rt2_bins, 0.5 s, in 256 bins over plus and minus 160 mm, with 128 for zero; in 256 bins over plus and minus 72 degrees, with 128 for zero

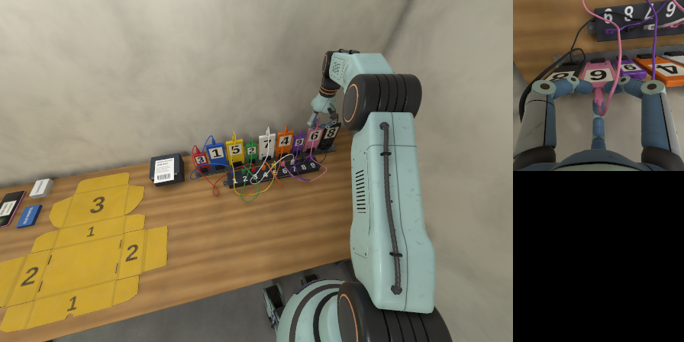R 595 -211 942, -6 1 -100, 58 81 -2, 20, tips 0 -18 133, 15 9 133, -16 9 133. Base. Camera 44 192 1509, 56 -14 -82, -24 -97 0

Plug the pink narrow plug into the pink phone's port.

0 129 128 134 128 123 136 242 128 134 128 123 125 128 133 125 128 128 128 128
